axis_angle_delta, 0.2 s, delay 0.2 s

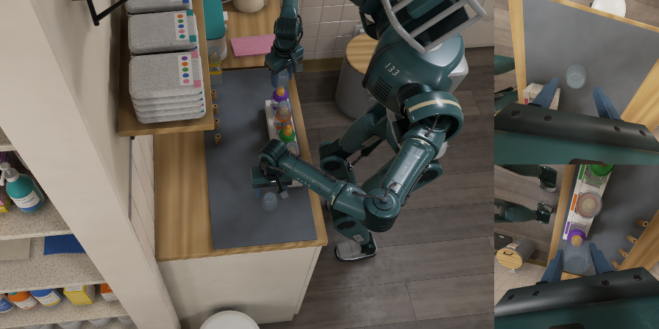R 407 -49 1083, 0 0 -100, 86 51 0, 47. L 476 281 967, 0 0 -100, 100 1 0, 66. Base. Camera 626 984 2290, -6 -52 -85, -100 9 1

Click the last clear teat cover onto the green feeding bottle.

right position: -0.1 0.0 -0.6; rotation: 0.15 -0.99 -0.05 0.1; gripper: 3.8
left position: -0.2 0.0 -0.6; rotation: -0.07 -0.48 -0.87 0.2
base: 0.0 0.0 0.0
